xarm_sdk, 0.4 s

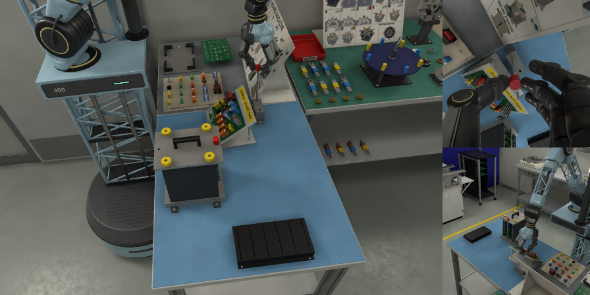R 99 637 226, 4 7 -100, 53 85 8, 15, tips 0 -23 177, 30 28 178, 0 16 177, -30 28 178. Base. Camera 1102 378 928, -66 7 -75, 14 99 -4
arm.set_servo_cartesian([99.4, 637.5, 226.0, 175.3, -0.3, 148.1])
arm.set_gripper_position(86)
arm.move_thumb(0.0, -22.8, 176.6)
arm.move_index(30.3, 27.8, 178.5)
arm.move_middle(0.0, 15.9, 176.7)
arm.move_ring(-30.3, 27.9, 178.4)
base.move(0.0, 0.0, 0.0)

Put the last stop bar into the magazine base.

arm.set_servo_cartesian([99.4, 637.6, 232.5, 175.3, -0.3, 148.1])
arm.set_gripper_position(2)
arm.move_thumb(0.0, -11.1, 173.3)
arm.move_index(30.3, 27.8, 178.4)
arm.move_middle(0.0, 6.8, 173.3)
